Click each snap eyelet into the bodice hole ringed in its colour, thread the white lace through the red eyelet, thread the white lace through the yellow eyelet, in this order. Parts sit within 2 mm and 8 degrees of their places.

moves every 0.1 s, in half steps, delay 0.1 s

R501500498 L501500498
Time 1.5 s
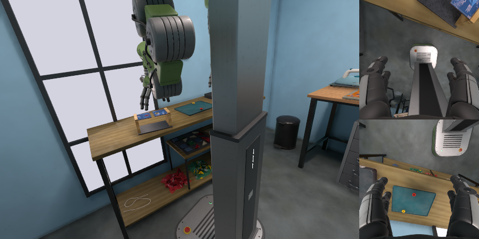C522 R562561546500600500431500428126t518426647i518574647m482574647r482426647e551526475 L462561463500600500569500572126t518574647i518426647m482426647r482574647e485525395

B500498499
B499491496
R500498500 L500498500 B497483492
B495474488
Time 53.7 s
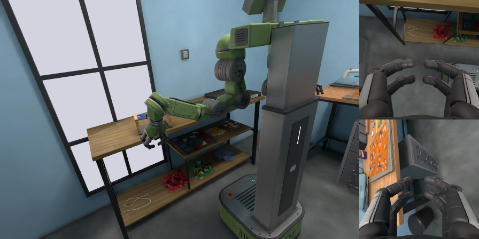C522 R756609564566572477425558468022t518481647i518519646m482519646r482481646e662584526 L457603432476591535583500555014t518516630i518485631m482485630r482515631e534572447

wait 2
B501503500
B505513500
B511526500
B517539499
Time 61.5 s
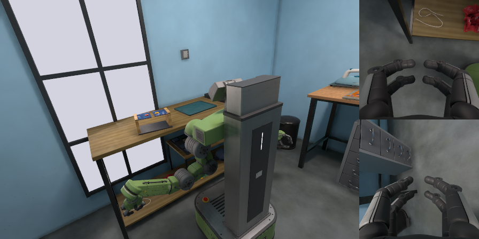C522 R709712558566572477425558468022t518481647i518519646m482519646r482481646e615686521 L410706427476591535584501555015t518516630i518485631m482485630r482515631e487675443

R500536500e500536500 L502536500e500536500
R500536500e500536500 L502536500e500536500
R500536500e500536500 L500536500e500536500
R500534500e500534500 L500532500e500534500
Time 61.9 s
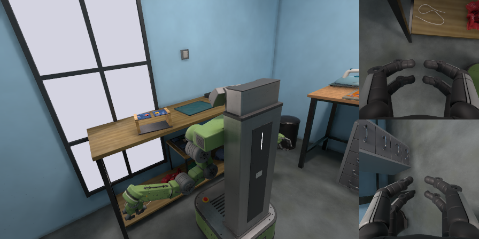C522 R709720558566572477425558468022t518481647i518519646m482519646r482481646e615694521 L410714427476591535584501555015t518516630i518485631m482485630r482515631e487683443

R500536500e500534500 L500536500e500534500
R500534500e500534500 L500534500e500534500
R500534498e500534500 L500534500e500534500
R502532498e500534500 L500532500e500534500
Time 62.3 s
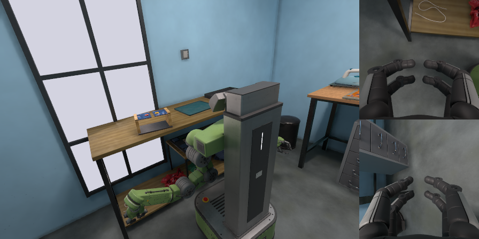C522 R709727558566572477425558468022t518481647i518519646m482519646r482481646e615701521 L410722427476591535584501555015t518516630i518485631m482485630r482515631e487690443

R500534500e500534500 L500534500e500534500
R500534500e500534500 L500534500e500534500
R500532500e500534500 L500532500e500532500
R500532500e500532500 L500530500e500532500
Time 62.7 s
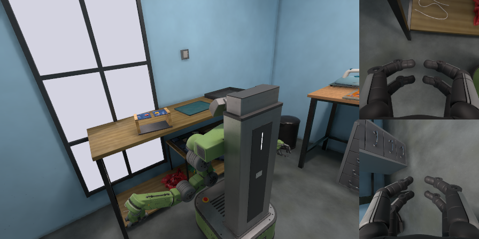C522 R710734558566572477425558468022t518481647i518519646m482519646r482481646e615707521 L410728427476591535584501555015t518516630i518485631m482485630r482515631e487696443

R500528500e500530500 L500528500e500530500
R500520500e502528502 L500520500e498524498
Re502518502 L500510498e498514498
Re502506502 Le498506498
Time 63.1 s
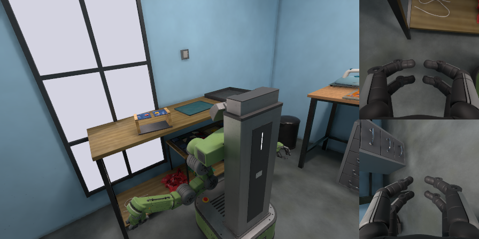C522 R709739558566572477425558468022t518481647i518519646m482519646r482481646e615713521 L410733427477591535584501555015t518516630i518485631m482485630r482515631e487702443

L500500500
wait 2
R500502500 L500502502
L495508513
Re500498500 L488518528e496524507
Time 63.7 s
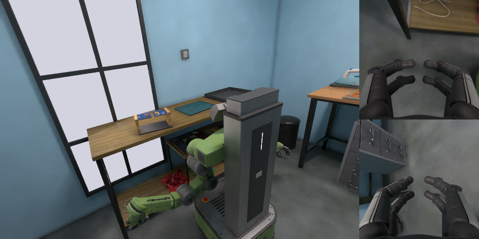C522 R709739558566572477425558468022t518481647i518519646m482519646r482481646e615714521 L410734428476591535584501555015t518516630i518485631m482485630r482515631e487703443

Re500496500 L478530546e493534513
L472540564
L470546575
L470552584
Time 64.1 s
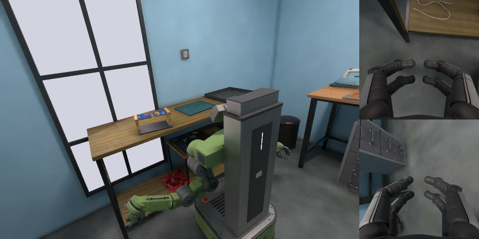C522 R709739558566572477425558468022t518481647i518519646m482519646r482481646e615714521 L406740437477591535584500555015t518516630i518485631m482485630r482515631e486709445

L471554588502500500500
L475554589
L479554590
L485554591
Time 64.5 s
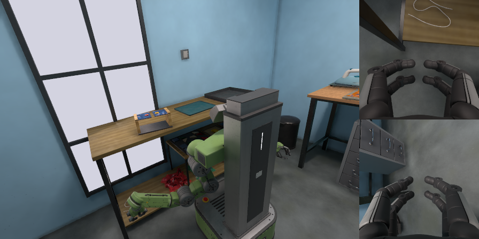C522 R709739558566572477425558468022t518481647i518519646m482519646r482481646e615714521 L399753458477591535584500555015t518516630i518485631m482485630r482515631e486716452

L489554592
L489552592502496500500
L479550590502488502500
L469548588503480505500
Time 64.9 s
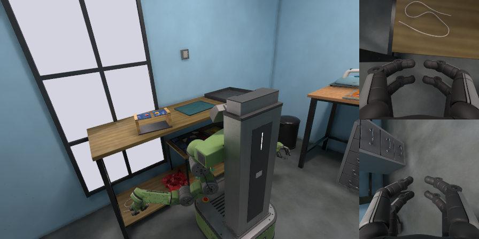C522 R709739558566572477425558468022t518481647i518519646m482519646r482481646e615714521 L396764478477591535582499557015t518516630i518485631m482485630r482515631e486721458

L459540577507472506500
L452534563507464506500
L451526549507462508500
L453520537506462509500
